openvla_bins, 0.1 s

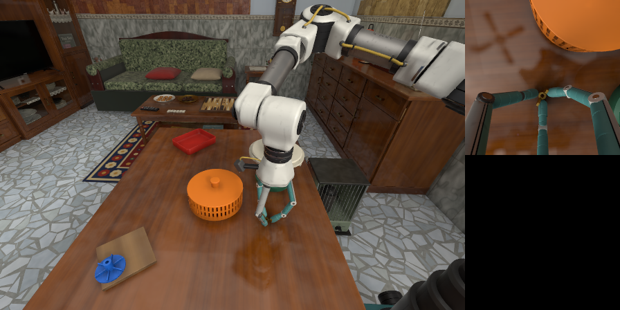R 96 171 568, -1 83 56, 60 -44 66, 15, tips 0 -15 199, 14 7 199, -9 6 199. Base. Camera 470, 0 -83 -56

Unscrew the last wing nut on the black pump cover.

128 128 128 128 128 128 43 128 128 128 128 128 128 127 129 128 128 128 128
